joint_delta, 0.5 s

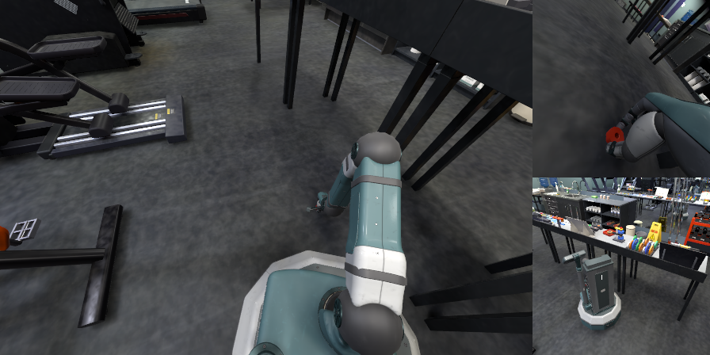R joints 0 60 118 -34 0, 539 17 81, 0 0 -100, 100 0 0, 13, tips 15 27 125, 16 66 125, 7 45 63. Torso joints 19. Base. Head 11 53. Camera 13 187 963, 60 12 -79, 19 -98 0

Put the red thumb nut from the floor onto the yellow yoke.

R500497502501500487t501513497i502486496m500500500 T546 B500500500
